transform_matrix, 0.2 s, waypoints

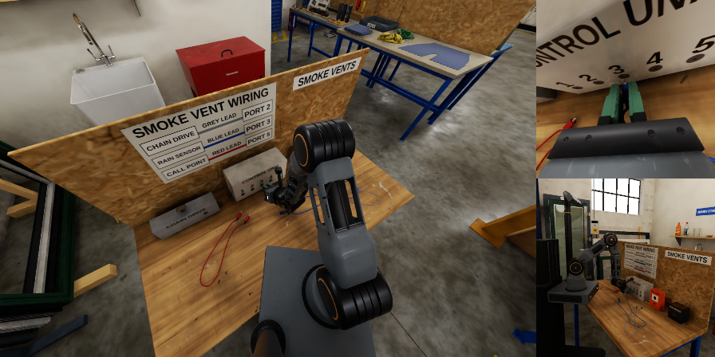R 452 224 56, 57 58 -57, 59 -78 -20, 12. Base. Head 6 54. Camera 12 174 755, 58 6 -81, 10 -99 0
matrix: 0.567 0.590 0.574 0.452 0.222 -0.781 0.584 0.224 0.793 -0.204 -0.574 0.056; gripper: 0.012
base: 0.000 0.000 0.000
head: 0.100 0.949

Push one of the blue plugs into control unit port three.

matrix: 0.567 0.590 0.575 0.458 0.222 -0.782 0.583 0.229 0.793 -0.203 -0.574 0.056; gripper: 0.000
head: 0.098 0.947
